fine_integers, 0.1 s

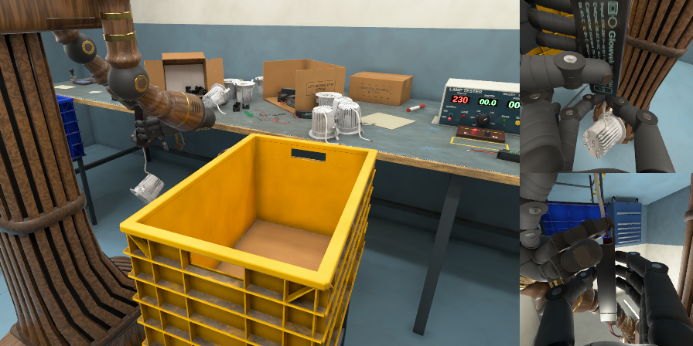R 305 12 801, -36 92 -18, -93 -36 1, 20, tips 0 -19 144, 23 19 146, 0 18 146, -23 18 146. L 304 25 737, -78 -52 -36, -55 83 -1, 0, tips 0 7 144, 23 -78 145, 0 -8 147, -23 -80 145. Camera -514 -956 1172, 78 47 -42, 51 -86 0
30506,1249,80082,-16338,11297,13669,1961,0,-1922,14424,2303,1856,14639,0,1809,14638,-2303,1767,14578,30380,2499,73696,5567,-18828,3960,0,0,729,14379,2303,-7847,14523,0,-754,14713,-2303,-7983,14458

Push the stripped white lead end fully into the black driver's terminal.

30392,1311,79617,-16388,11322,13574,465,0,995,12880,2303,110,14010,0,38,14025,-2303,261,13984,30461,2412,74017,5569,-18765,3945,5,0,-2140,12519,2303,-7839,14529,0,3646,11274,-2303,-7956,14471
